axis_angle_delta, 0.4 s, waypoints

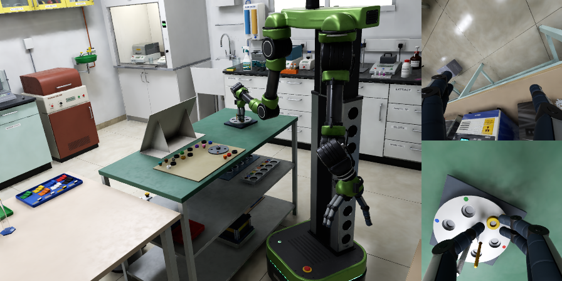R 61 -710 55, -1 0 -100, 65 76 0, 23, tips 0 -21 145, 12 20 146, -12 20 146. L 372 634 127, 25 28 -93, -95 23 -19, 126, tips 0 75 145, 12 -74 147, -12 -74 147. Base. Camera 1110 1389 848, -33 -87 -37, -92 39 -9

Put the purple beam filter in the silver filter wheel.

right position: 4.4 2.0 6.2; rotation: 0.23 -0.02 -0.97 1.7; gripper: 2.4; thumb: 0.0 0.0 0.0; index: 0.0 0.0 0.0; middle: 0.0 0.0 0.0
left position: 0.0 0.0 0.0; rotation: -0.97 -0.25 0.04 0.1
base: 0.0 0.0 0.0
